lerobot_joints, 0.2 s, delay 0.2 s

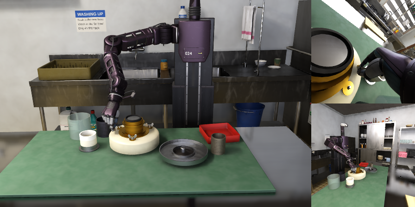R joints 81 59 -116 84 45 -34 71, 551 -354 96, 0 0 -100, 98 -21 0, 3, tips 13 29 104, 13 52 105, 6 38 53, -9 35 47, -18 35 43. Torso joints 750. Base. Camera 1684 -24 601, -94 -12 -32, -12 99 -2
{"j1.pos": 81.3, "j2.pos": 59.2, "j3.pos": -116.1, "j4.pos": 84.1, "j5.pos": 45.3, "j6.pos": -33.7, "j7.pos": 70.7, "grip.pos": 4, "thumb_x.pos": 13.0, "thumb_y.pos": 29.1, "thumb_z.pos": 103.8, "index_x.pos": 13.3, "index_y.pos": 51.6, "index_z.pos": 105.1, "middle_x.pos": 5.5, "middle_y.pos": 37.5, "middle_z.pos": 52.5, "ring_x.pos": -8.8, "ring_y.pos": 35.1, "ring_z.pos": 47.3, "little_x.pos": -18.2, "little_y.pos": 34.6, "little_z.pos": 42.7, "t1.pos": 750.0, "forward.pos": 0.0, "left.pos": 0.0, "turn_left.pos": 0.0}

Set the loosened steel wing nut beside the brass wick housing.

{"j1.pos": 79.2, "j2.pos": 58.3, "j3.pos": -115.5, "j4.pos": 82.3, "j5.pos": 43.6, "j6.pos": -32.5, "j7.pos": 72.0, "grip.pos": 0, "thumb_x.pos": 13.9, "thumb_y.pos": 39.0, "thumb_z.pos": 100.6, "index_x.pos": 14.9, "index_y.pos": 40.8, "index_z.pos": 101.6, "middle_x.pos": 5.5, "middle_y.pos": 37.5, "middle_z.pos": 52.5, "ring_x.pos": -8.5, "ring_y.pos": 34.8, "ring_z.pos": 47.6, "little_x.pos": -17.9, "little_y.pos": 34.6, "little_z.pos": 42.6, "t1.pos": 750.0, "forward.pos": 0.0, "left.pos": 0.0, "turn_left.pos": 0.0}
